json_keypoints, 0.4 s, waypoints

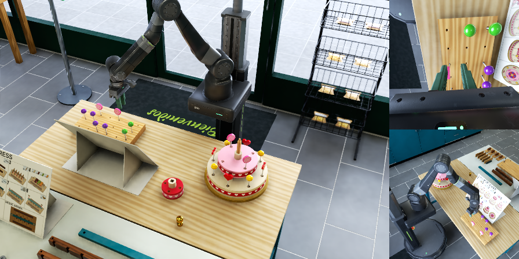R 398 -381 165, 0 1 -100, 100 9 0, 26. Base. Camera 1646 633 1346, -68 -33 -65, -43 90 -1
{"arm": {"points": [397.4, -381.5, 285.4, 374.7, -382.9, 165.3, 420.6, -378.8, 165.4]}, "base": [0.0, 0.0, 0.000]}

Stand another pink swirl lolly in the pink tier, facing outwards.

{"arm": {"points": [381.0, -429.8, 264.2, 358.0, -430.0, 144.2, 404.0, -427.8, 144.2]}, "base": [0.0, -0.1, 0.000]}
